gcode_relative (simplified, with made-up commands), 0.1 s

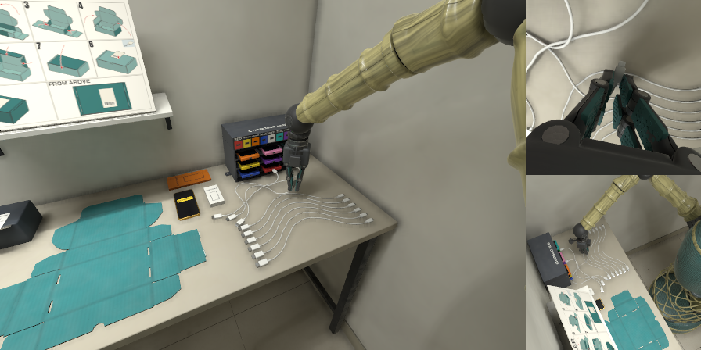R 790 -84 59, 0 -1 -100, -21 -98 1, 11. Base. Camera 139 3 532, 83 3 -56, 3 -100 0

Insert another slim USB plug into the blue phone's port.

G91 G1 X-1.8 Y19.2 Z0.3 A0.1 B0.1 C7.9 S0.0
